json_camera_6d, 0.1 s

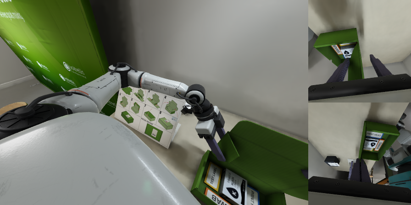R 425 191 280, -52 32 79, -59 54 -60, 2. L 277 185 414, 52 82 23, 58 -55 60, 76. Base. Head 48 42. Camera 1364, 0 -74 -67
{"right": {"position": [0.425, 0.191, 0.280], "rotation": [0.619, 0.780, 0.095, -0.587, 0.540, -0.604], "gripper": 0.002}, "left": {"position": [0.277, 0.185, 0.414], "rotation": [-0.620, 0.178, 0.764, 0.584, -0.545, 0.602], "gripper": 0.076}, "base": [0.000, 0.000, 0.000], "head": [0.839, 0.733]}

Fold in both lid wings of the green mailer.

{"right": {"position": [0.424, 0.191, 0.280], "rotation": [0.620, 0.779, 0.096, -0.586, 0.541, -0.603], "gripper": 0.000}, "left": {"position": [0.277, 0.185, 0.414], "rotation": [-0.621, 0.179, 0.763, 0.583, -0.545, 0.602], "gripper": 0.036}, "base": [0.000, 0.000, 0.000], "head": [0.839, 0.733]}
